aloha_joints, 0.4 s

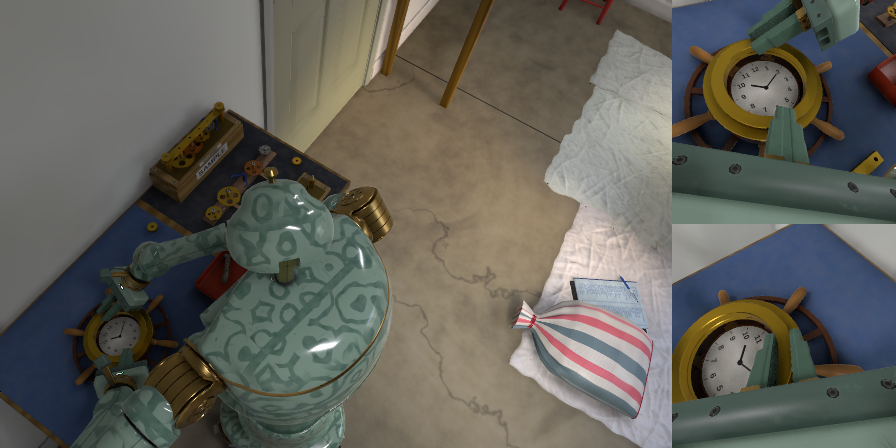R joints 45 -11 -70 57 72 -42 158, 425 248 66, 14 78 -61, 99 -16 1, 15. L joints -2 87 -58 134 135 29 86, 289 274 92, 65 -42 -64, -54 -84 0, 0. Torso joints 461. Base. Camera -204 248 1396, 25 -41 -88, -74 -67 10
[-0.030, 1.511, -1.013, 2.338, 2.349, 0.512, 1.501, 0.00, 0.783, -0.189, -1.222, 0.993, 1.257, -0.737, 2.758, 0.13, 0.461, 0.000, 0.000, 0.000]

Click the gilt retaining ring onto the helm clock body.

[-0.021, 1.426, -1.016, 2.252, 2.372, 0.476, 1.466, 0.00, 0.767, -0.205, -1.219, 0.939, 1.275, -0.699, 2.681, 0.00, 0.461, 0.000, 0.000, 0.000]
